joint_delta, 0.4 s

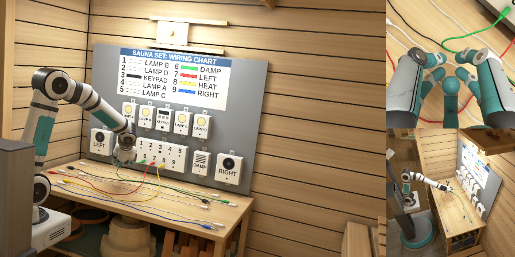R joints 17 5 119 55 40 44, 612 -27 108, 56 38 -73, -1 -88 -47, 25, tips 0 -24 147, 24 -8 147, 9 13 147, 13 -17 93, -16 -5 147. Torso joints 588. Base. Camera -893 -927 609, 92 35 -17, 37 -92 11

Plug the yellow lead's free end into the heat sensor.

R489504505464600410501t500499501i500500500m500499500r500500500l500500500 B500500500
